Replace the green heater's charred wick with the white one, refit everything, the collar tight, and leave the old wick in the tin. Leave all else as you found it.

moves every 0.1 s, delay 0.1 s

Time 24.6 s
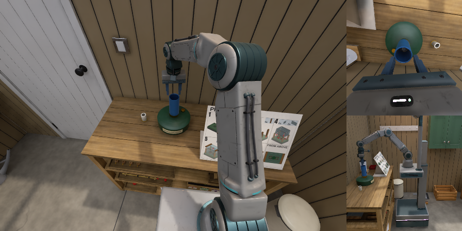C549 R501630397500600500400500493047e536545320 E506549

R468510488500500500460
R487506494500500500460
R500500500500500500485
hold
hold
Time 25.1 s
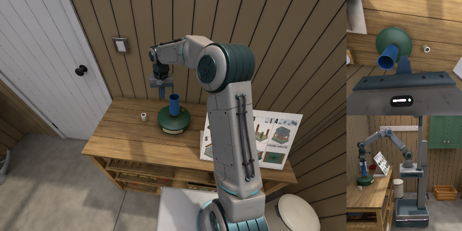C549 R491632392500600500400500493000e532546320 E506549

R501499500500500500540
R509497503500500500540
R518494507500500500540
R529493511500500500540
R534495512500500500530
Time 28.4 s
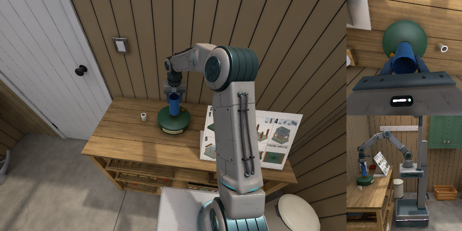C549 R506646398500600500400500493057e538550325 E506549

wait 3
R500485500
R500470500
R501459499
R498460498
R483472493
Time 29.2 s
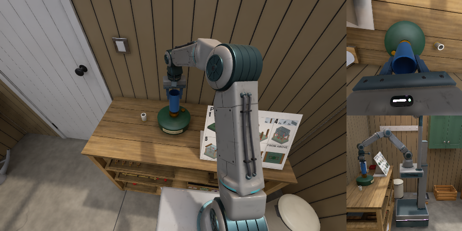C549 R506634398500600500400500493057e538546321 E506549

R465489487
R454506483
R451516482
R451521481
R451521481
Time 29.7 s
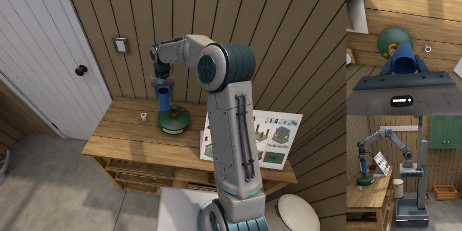C549 R490632392501600500400501493057e531546319 E506549

R451522481
R452523482
R453523482
R454525483
R457531484e475519507
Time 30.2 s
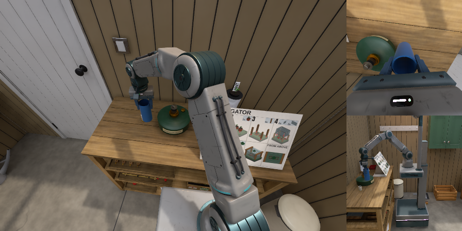C549 R462645381501600500400501493057e515553321 E506549

R462537486
R472541489
R482540493
R492532496
R498521499
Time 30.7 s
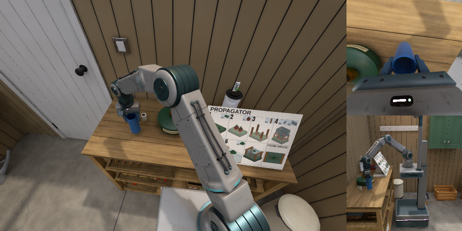C549 R447665376501600500400501493057e505564326 E506549

R501513500
R501510500
R500506500
R500502500
hold
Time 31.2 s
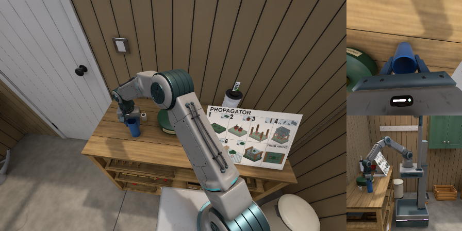C549 R447670376500600500400500493057e504566327 E506549

hold
R500502500500500500525
hold
hold
hold
R500493500
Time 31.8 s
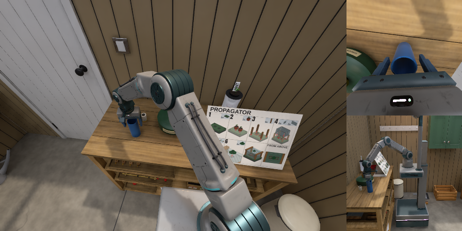C549 R447671376500600500400500493082e504566327 E506549

R500481500
R504468502
R512459504500502500500
R524461509500504500460
R537471514500507500500
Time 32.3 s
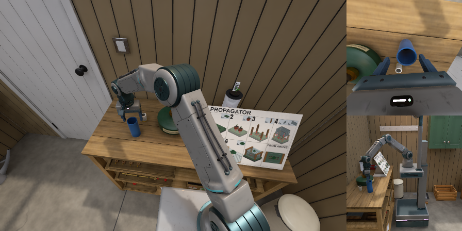C549 R451656378500600500400500496062e509558323 E506549

R547481518500510500500
R551487519500511500500
R551489519500512500500
R551490519499512500500
R551490519499513500500
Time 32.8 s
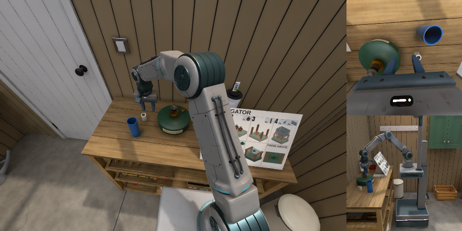C549 R474649386500600501401500513042e519552322 E506549

R551491519500512500500e526494502
R551492519500511500500
R551495519500510500500
R543500516500508500500
R530506511500506500500
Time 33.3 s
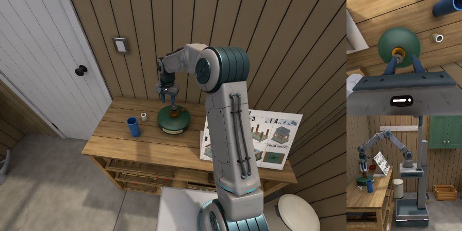C549 R501645396500600500406500533042e534549323 E506549

R518508507
R508506503
hold
hold
hold
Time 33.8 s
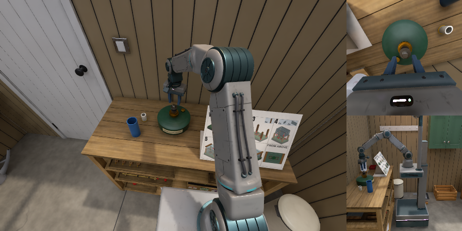C549 R506648398500600500407500536042e535550325 E506549

hold
R498508500
R497517501
R497520501
R499515500
R500508499
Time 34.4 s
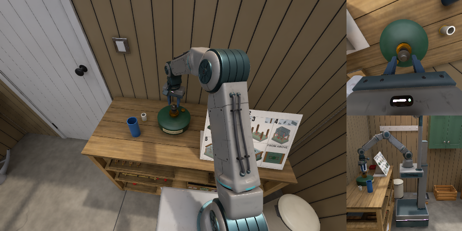C549 R505654398500600500407500536042e534552327 E506549

hold
hold
R501500500500500500460
R501500500500500500460
R500500500500500500460
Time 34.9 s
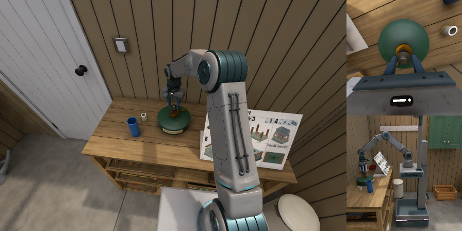C549 R505655398500600500407500536041e534553327 E506549

hold
hold
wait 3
R500488500
R498478499500501500500
R488479493501504500500
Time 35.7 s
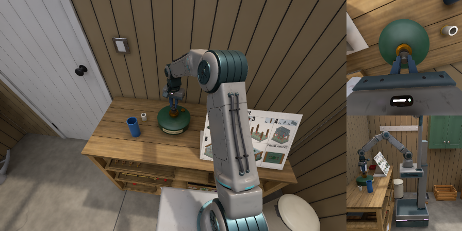C549 R505654398500600500407500536018e534552327 E506549

R476490486501508500500
R465503480500513500500
R460512477500518500500
R458519475500522500500
R459522476500523500500
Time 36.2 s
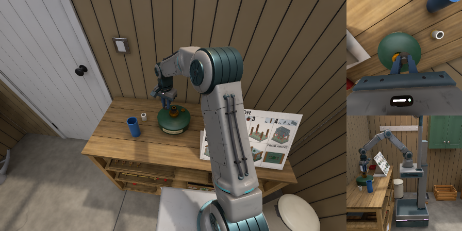C549 R490652390500600500417500555018e524549321 E506549

R462528477500524501500
R465533480500524501500
R471539483500523500500
R477543486500521500500
R486543492500517500500
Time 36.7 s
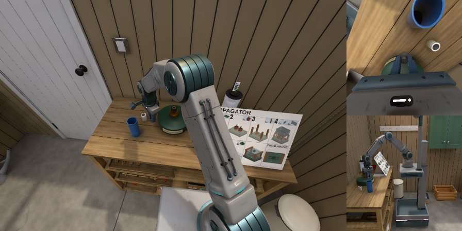C549 R473668379501600500446500584018e509556322 E506549

R493538496500512501500
R497528499500507501500
R500518500
R500512500501500500500
R500510500
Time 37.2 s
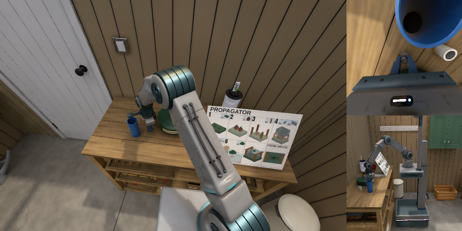C549 R470683377500600500460500592018e505563325 E506549

R500506499
hold
hold
R500502500499500500524
hold
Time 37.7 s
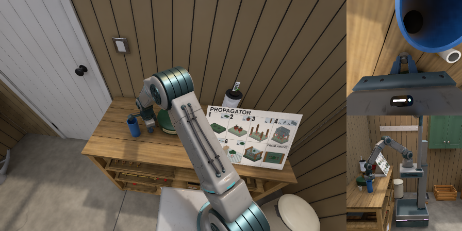C549 R470685377500600500459500591019e504564326 E506549

R500501500500500500500
hold
R500492500
R501482501
R506469503500506500536e511483492
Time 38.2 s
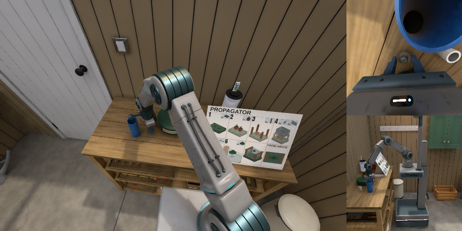C549 R470683377500600500460500591042e504562324 E506549

R515461507500516500500
R523457513500526500500
R528459517500533500500
R531461518500537500500
R532462519500540500500
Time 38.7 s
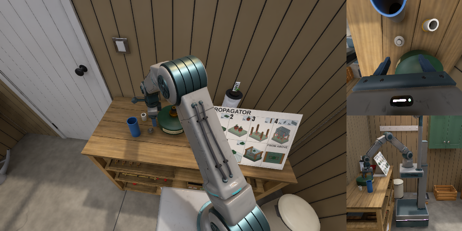C549 R479664383500600500497500600078e510554320 E506549

R534464519500540500500
R535467520500539500500
R538474522500537500500
R540486523500534500500
R534500520500526500500
